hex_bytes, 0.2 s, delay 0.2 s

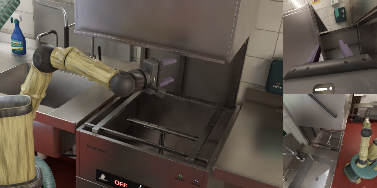R 135 458 1177, 72 1 69, -2 100 0, 60. Camera 1742, 3 43 90, 100 -7 0

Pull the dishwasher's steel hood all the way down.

827766945800800800743
